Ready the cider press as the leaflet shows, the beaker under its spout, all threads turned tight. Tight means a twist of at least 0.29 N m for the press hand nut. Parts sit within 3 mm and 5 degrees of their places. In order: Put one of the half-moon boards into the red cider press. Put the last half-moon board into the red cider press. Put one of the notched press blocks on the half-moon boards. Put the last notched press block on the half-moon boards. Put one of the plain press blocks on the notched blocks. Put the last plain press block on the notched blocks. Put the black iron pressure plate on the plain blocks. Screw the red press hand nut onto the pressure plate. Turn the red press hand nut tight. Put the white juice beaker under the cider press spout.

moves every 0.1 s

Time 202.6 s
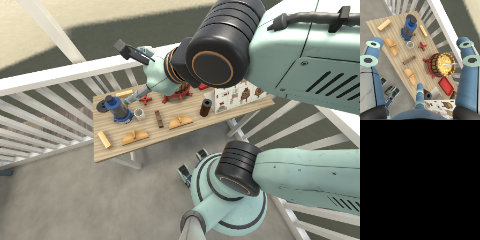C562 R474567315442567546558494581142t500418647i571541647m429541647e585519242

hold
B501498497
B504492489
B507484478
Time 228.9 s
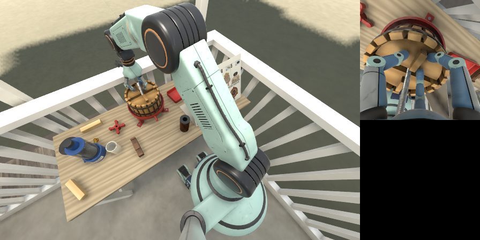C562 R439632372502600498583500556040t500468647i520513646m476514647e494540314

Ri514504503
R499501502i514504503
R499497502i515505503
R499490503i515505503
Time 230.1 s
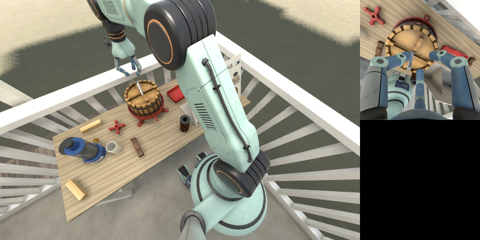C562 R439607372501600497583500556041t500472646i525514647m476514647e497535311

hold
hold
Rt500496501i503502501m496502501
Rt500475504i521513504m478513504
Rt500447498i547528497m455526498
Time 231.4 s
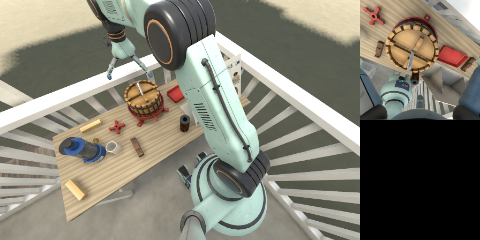C562 R439607372502600497583500556142t500393628i595555629m405555629e497535311

R500501496499499502500t500510509i489494508m511494508
R499503489497498505500m511493508
R498506478494497509500t500510508i489494507m511493508
R498509467491495514500t500513509i492495506m509495507
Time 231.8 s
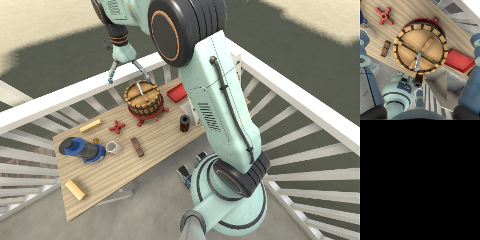C562 R438609365492599491580512559142t500402637i584549637m416548637e500532309

R498511458489494518500t500507504m505498503
R498512454489495520500t500506503m504498503
R497513452490495521500t500503502i496498503m504498503
R497512452491496520500i496498503
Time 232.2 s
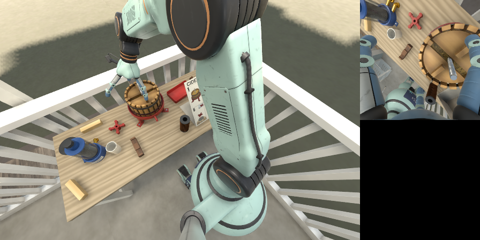C562 R436614345465590475567543561142t500410642i579546641m422546641e509523302

R498512451492496519500i496498503
R499513451494496517500t500502501i495497503m504497503
R500516453494498516500t500510503i486492506m514492506
R502520455494499514500t500503501i495497502m505497502
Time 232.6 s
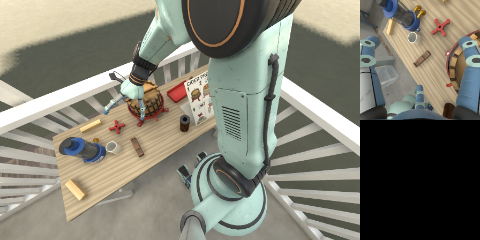C562 R435619326447578466553561559142t500414644i573542645m427542645e514518296

R503526460493500511500t500498499i503502498m497502498
R504534465491502508500m492504497
R506541472490504505500i506503498
R507544478490505503500m498501499
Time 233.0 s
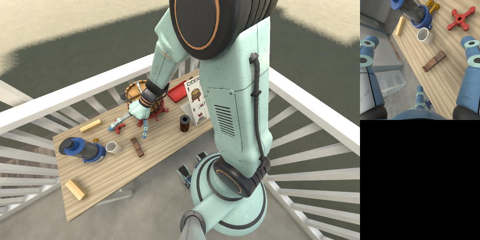C562 R437636309436565459546575548142t500412643i576544643m424544644e510521299

R508545482489505501500
R507544484490505501500
R506537487492505501500
R505527491494504500500
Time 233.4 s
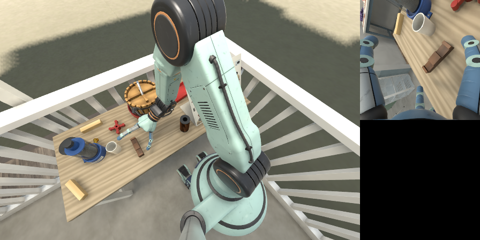C562 R439652303432559455547581535142t500412643i576544644m424544643e501533311

R503515495497502500500
hold
hold
hold
hold
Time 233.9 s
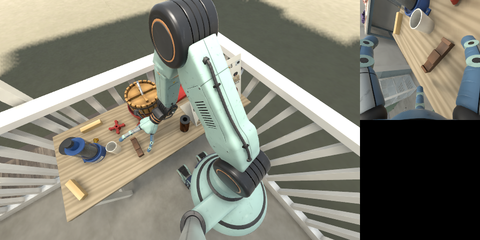C562 R440656302431557455548582531142t500412643i576544644m424544643e499536313

R496505497
R492510494
R488515491
R486519489
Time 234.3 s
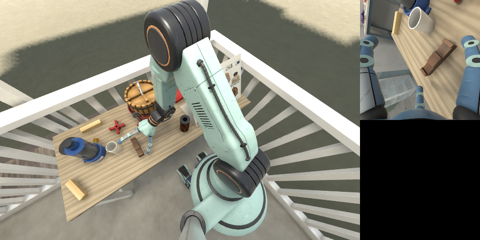C562 R437659300432557455548582532142t500412643i576544644m424544643e495539314

R486519490500500500500
R487516491
R490511493
R494508496
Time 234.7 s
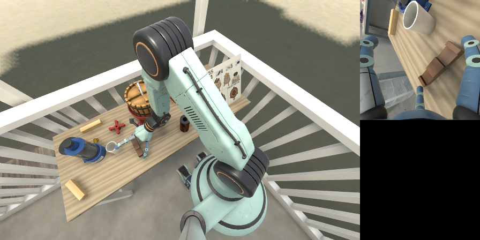C562 R431667295432557455548582531142t500412643i576544644m424544643e488546314

R497504498
hold
hold
hold
Ri493496502m509495503
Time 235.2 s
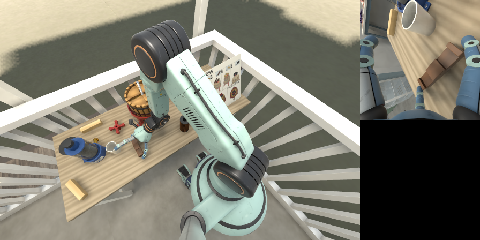C562 R430668295432557455548582532142t500412643i576544644m424544643e487547314

hold
Ri493496502m508495503
Ri493496501m506497501
Ri495497501
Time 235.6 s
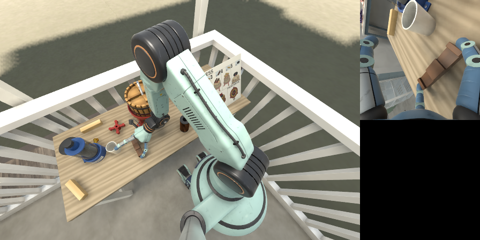C562 R430668295432557455548582531142t500412643i569539646m432539646e487547314

Ri493496501m506497501
Ri490496502m508497502
Ri487496503m511496503
Ri485497503m513496503
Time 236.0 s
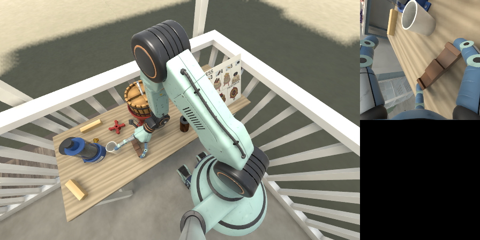C562 R430668295432557455548582531142t500412643i567537646m433537646e487547314

Ri484498504m516496504
Ri485500504m517497504
hold
R500499500
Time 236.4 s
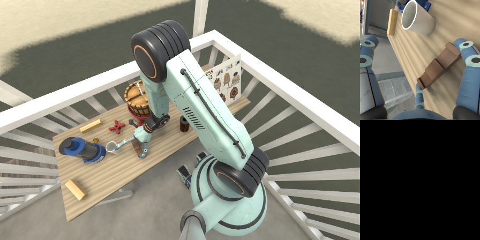C562 R430668295432557455548582531142t500412643i567539646m434537646e487547314

R500495500
R500489500
R500478500
R500469500
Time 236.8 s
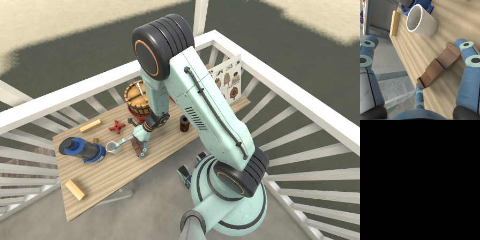C562 R430663295432557455548582531142t500412643i567539646m434536646e490542312

R500471500
R500478500
R500488501
hold
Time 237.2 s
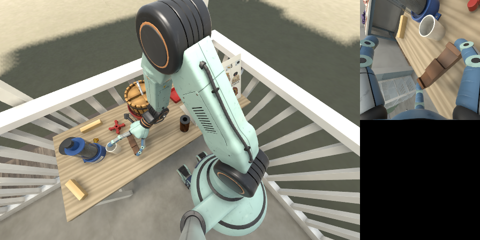C562 R430653295432557455548582532142t500412643i567539646m434536646e495534307

hold
hold
R498493505500499500500
R497485511
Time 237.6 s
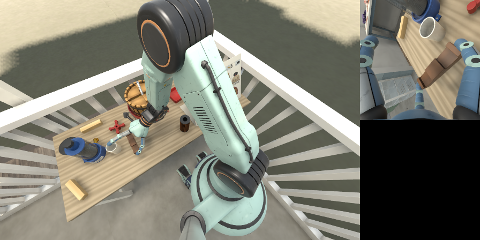C562 R430652296432557454548582532142t500412643i567539646m434536646e496534307

R495475519499498501500
R494466526499497501500
R494461531500497500500
R494459533500498500500
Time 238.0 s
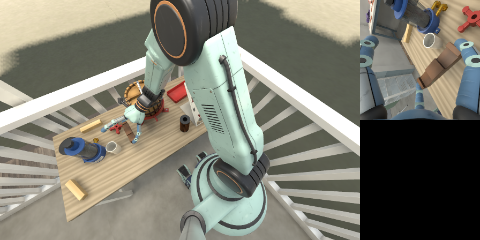C562 R427635308433557452546582533142t500412643i567539646m434536646e502528305

R494458534500498500500
R495460535500498501500
R497462539
R500467542501499500500
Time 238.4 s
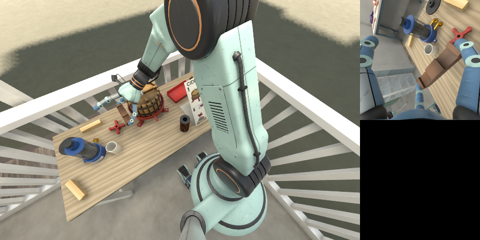C562 R426618324434557450545582534142t500412643i567539646m434536646e508525305

R503476546501500499500
R507484548500502499500
R510493549499503500500
R511499545499503500500
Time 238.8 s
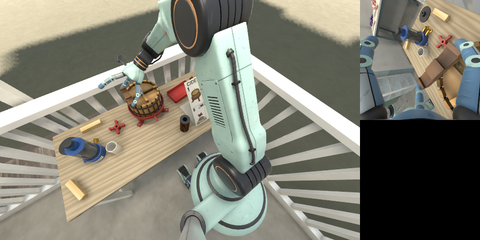C562 R430613345434558452547582533142t500412643i567539646m434536646e509529312

R510502534499503499500
R507503522
R504502510500501500500
hold
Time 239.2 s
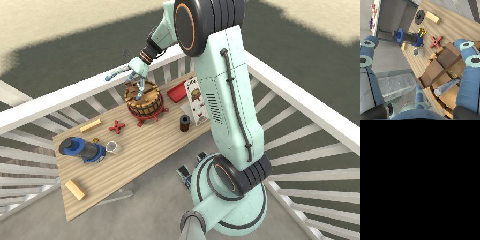C562 R432613354433558453548582531142t500412643i567539646m434536646e510533317

hold
hold
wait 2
R499500499
hold
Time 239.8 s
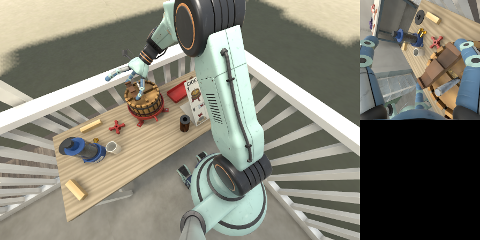C562 R432613354433558453548582531142t500412643i567539646m434536646e510533317

hold
hold
R502503501501501501500
R504507502501501502500
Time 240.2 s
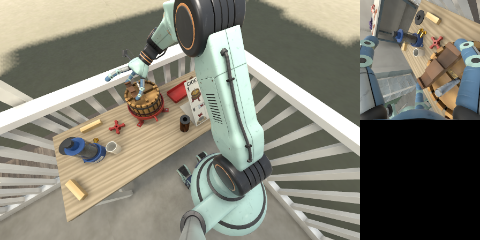C562 R432613353433558453548582532142t500412643i567539646m434536646e510533317

R505509502501500503500
R505511502501500503500
R504510501
R502508501
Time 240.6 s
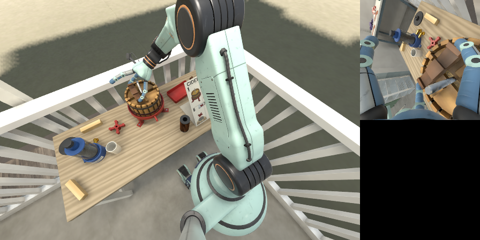C562 R434618354430556454545583533142t500412643i567539646m434536646e510534319

R501507501
R500507500
R500506500
R500505500
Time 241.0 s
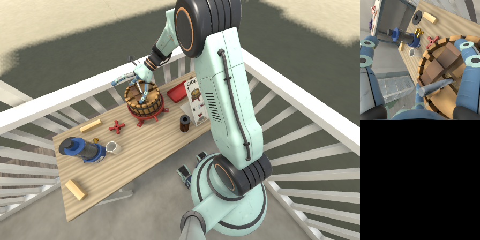C562 R434621354430556455545583533142t500412643i567539646m434536646e510535320

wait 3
Ri499499500m501501500
Ri499500500m499500500
Rt500498499i502501500m498501500
Rt500495498i503502500m497502500
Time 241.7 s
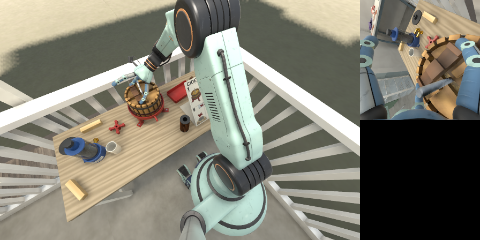C562 R434622355430556455545583533142t500411643i569540646m431536646e510536320

Rt500497499i503502500m497503500
Ri503502500m497503500
Rt500504502m497503499
hold
Rt500503502m499501500
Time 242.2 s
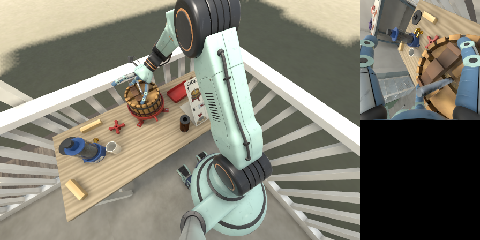C562 R434622355430556455545583533142t500412643i571541646m428540646e510536320

hold
R500499500i502502499
R500495500m499501500
R502488502i502501499
R507480505t500502501i500499500m501501500
